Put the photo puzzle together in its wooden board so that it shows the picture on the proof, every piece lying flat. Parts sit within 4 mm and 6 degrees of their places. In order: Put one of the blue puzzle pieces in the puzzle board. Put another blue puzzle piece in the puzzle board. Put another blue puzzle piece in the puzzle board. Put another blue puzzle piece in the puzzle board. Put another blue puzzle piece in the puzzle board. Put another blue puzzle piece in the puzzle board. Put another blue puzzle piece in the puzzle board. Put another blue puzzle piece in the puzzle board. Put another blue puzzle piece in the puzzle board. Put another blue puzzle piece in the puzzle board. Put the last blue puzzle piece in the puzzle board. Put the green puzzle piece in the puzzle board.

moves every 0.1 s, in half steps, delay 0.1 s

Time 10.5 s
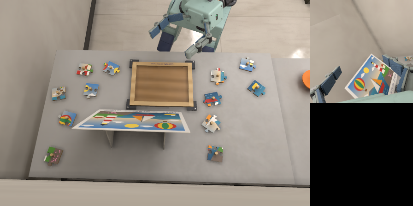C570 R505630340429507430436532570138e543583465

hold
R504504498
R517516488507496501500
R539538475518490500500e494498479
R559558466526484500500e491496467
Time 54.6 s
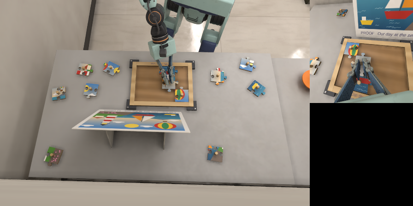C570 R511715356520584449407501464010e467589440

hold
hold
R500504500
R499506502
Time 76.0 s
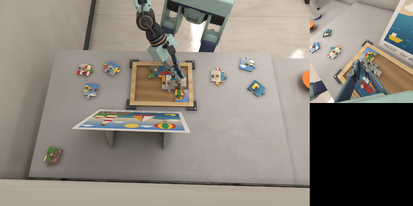C570 R522707356548580464439501421010e482575425

R504530501e484526484
R498520499e487518494
R500512500e491510498
Re498502499
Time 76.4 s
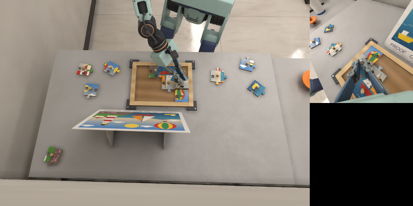C570 R524713356550580466444501417010e480580420

hold
hold
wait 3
R499502502
R500504503
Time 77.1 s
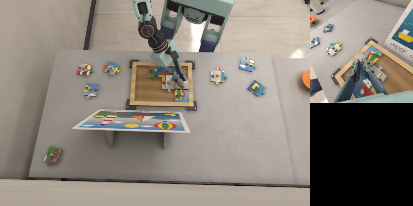C570 R524713356550580466443501418010e479580420

hold
R500502500
R500504500
R500506500
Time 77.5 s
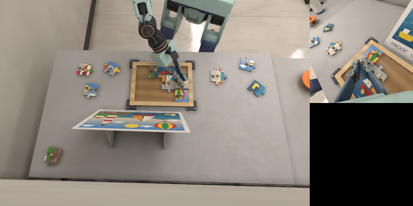C570 R524714356550580466443501418010e479581420

R500506500
R498506499
hold
hold
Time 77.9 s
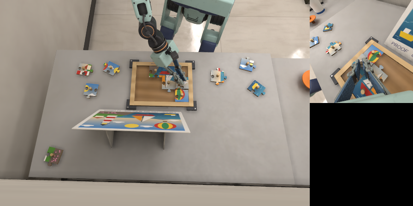C570 R524715356550580466443501418010e478582420

hold
R498502499
R498498499
R498496499
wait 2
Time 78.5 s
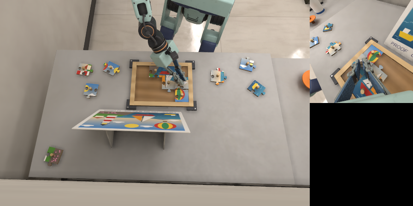C570 R524714356550580466443501418010e479581420

hold
R500502500
R500506500
R500508500
hold
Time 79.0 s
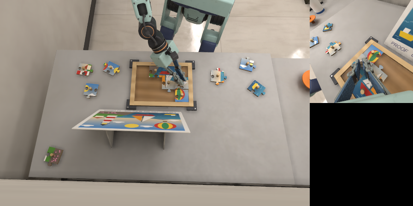C570 R524715356550580466443501418010e478581420

hold
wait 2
R500502500
R500506500
R500508500
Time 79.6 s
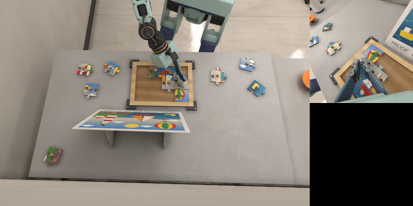C570 R524716356550580466443501418010e478582420

R500506500
hold
hold
hold
R500500500
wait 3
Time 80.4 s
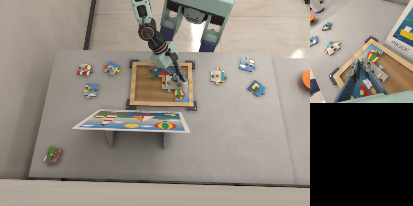C570 R524716356550580466443501418010e477583420

R500500500500500500519
hold
hold
hold
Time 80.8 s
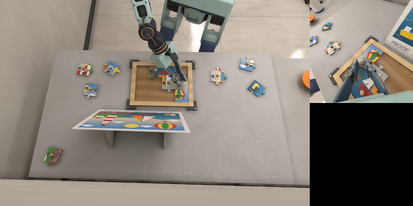C570 R524716356550580466443501418028e477583420

hold
hold
R500492500500500500504
R503482500
R514464496500502500500
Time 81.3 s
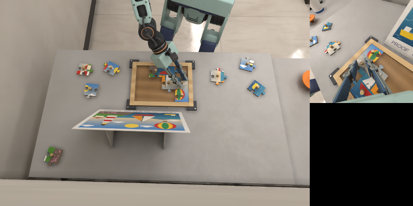C570 R524716356550580466443501418031e478582420

R527452489500506500527
R551458479500514500500
R574474473500520500540
R596488468502528501539
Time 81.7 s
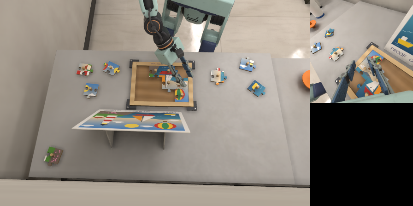C570 R530707354548580464439501421051e483575421

R608498470502534501500e421600492
R614500475502540501500e414642466
R613496473499546502500e452648419
R614494478497550500500e517614372
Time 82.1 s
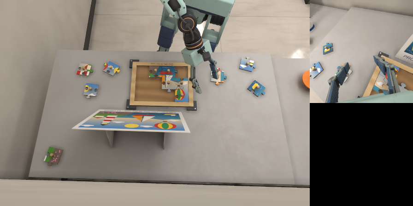C570 R553706348537582455422501438090e472593417

R618496483498554499500
R611498491500556500500
R607500500500558500500
R599500506500558500500e671550377
